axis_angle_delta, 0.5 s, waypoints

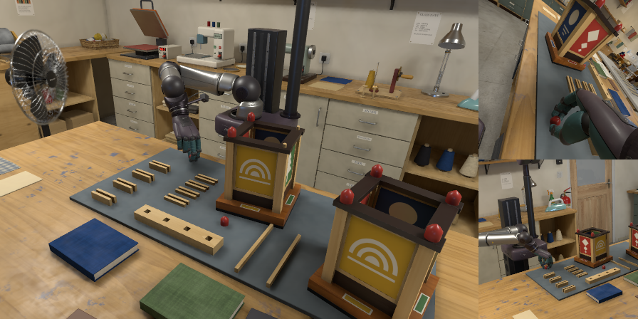R 419 1 26, 0 1 -100, 50 87 0, 12, tips 16 32 124, 23 60 125, 6 59 126, -9 40 59, -21 40 54. Base. Camera 1188 607 493, -79 -44 -44, -50 86 5

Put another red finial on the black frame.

position: 0.2 4.2 7.4; rotation: 0.07 0.02 1.00 1.0; gripper: 0.0; thumb: 0.0 0.8 -0.2; index: -0.1 -0.3 -0.1; middle: 0.0 -0.4 -0.2; ring: -0.1 0.3 -0.1; little: 0.0 0.1 -0.1
base: 0.0 0.0 0.0
